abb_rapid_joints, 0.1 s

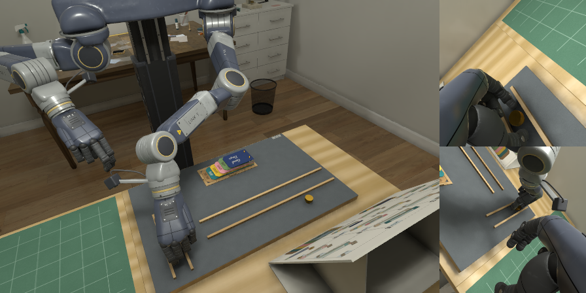R joints 99 92 -85 128 92 -55 6, 365 -277 163, 0 1 -100, 91 42 0, 53, tips 15 14 124, 23 79 125, 6 85 125, -10 40 66, -21 39 59. L joints -25 72 -66 34 31 -62 53, 612 -185 35, 0 0 -100, -98 17 0, 19, tips 15 -23 124, 15 -71 126, 6 -43 75, -10 -40 66, -21 -39 59. Torso joints 530. Base. Camera 955 -198 571, -73 31 -61, 44 90 -6
T_ROB_R: MoveAbsJ [98.7,92.4,-85.4,128.2,91.5,-55.0,5.9], vmax, fine, tool0;
T_ROB_R: g_MoveTo 53.1;
T_ROB_R: Set_thumb [15.0,14.1,124.1];
T_ROB_R: Set_index [23.5,79.5,125.1];
T_ROB_R: Set_middle [6.0,84.9,125.1];
T_ROB_R: Set_ring [-9.6,40.3,66.0];
T_ROB_R: Set_little [-21.4,39.5,59.2];
T_ROB_L: MoveAbsJ [-24.9,71.5,-65.5,33.7,31.0,-62.5,53.1], vmax, fine, tool0;
T_ROB_L: g_MoveTo 19.2;
T_ROB_L: Set_thumb [15.3,-22.9,124.1];
T_ROB_L: Set_index [15.0,-70.9,125.6];
T_ROB_L: Set_middle [6.3,-43.4,74.6];
T_ROB_L: Set_ring [-9.7,-40.1,66.0];
T_ROB_L: Set_little [-21.1,-39.5,59.0];
Set_torso [529.8];
Set_base [0.0,0.0,0.0];

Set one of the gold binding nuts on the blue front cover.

T_ROB_R: g_MoveTo 45.2;
T_ROB_R: Set_thumb [15.0,18.1,124.1];
T_ROB_R: Set_index [23.5,74.5,125.1];
T_ROB_R: Set_middle [6.0,79.9,125.1];
T_ROB_R: Set_ring [-9.6,40.3,65.8];
T_ROB_R: Set_little [-21.3,39.5,59.3];
T_ROB_L: MoveAbsJ [-24.9,71.6,-65.5,33.7,31.1,-62.5,53.0], vmax, fine, tool0;
T_ROB_L: g_MoveTo 19.4;
T_ROB_L: Set_thumb [15.4,-22.6,124.0];
T_ROB_L: Set_index [14.6,-70.8,125.6];
T_ROB_L: Set_middle [6.2,-43.4,74.4];
T_ROB_L: Set_ring [-9.8,-40.1,66.3];
T_ROB_L: Set_little [-21.6,-39.4,58.3];
Set_base [0.0,0.1,0.0];
